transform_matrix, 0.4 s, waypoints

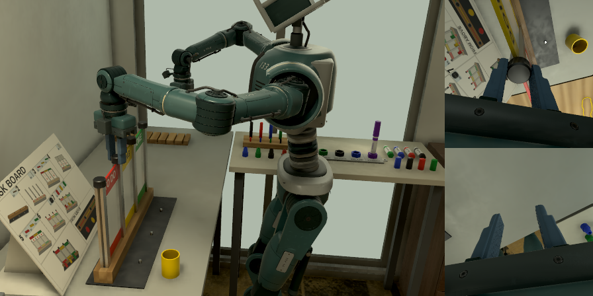R 427 -285 220, 0 0 -100, -34 -94 0, 44. L 494 344 281, 0 0 -100, -85 52 0, 29. Base. Camera 136 1433 763, 7 -93 -37, -100 -9 3
right matrix: 0.942 -0.336 -0.002 0.427 -0.336 -0.942 0.001 -0.285 -0.002 -0.001 -1.000 0.220; gripper: 0.044
left matrix: -0.520 -0.854 0.001 0.494 -0.854 0.520 0.001 0.344 -0.001 0.000 -1.000 0.281; gripper: 0.029
base: 0.000 0.000 0.000

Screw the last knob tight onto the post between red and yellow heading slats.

left matrix: -0.535 -0.845 0.001 0.494 -0.845 0.535 0.001 0.344 -0.001 0.000 -1.000 0.281; gripper: 0.044
